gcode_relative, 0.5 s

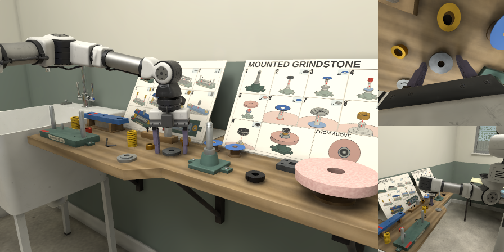R 751 -120 15, 1 -1 -100, 69 -72 1, 72. Base. Camera 303 -779 277, 60 77 -23, 78 -62 -2

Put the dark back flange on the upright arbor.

G91 G1 X-0.1 Y0.0 Z0.6 A0.0 B0.0 C0.0 S48.0
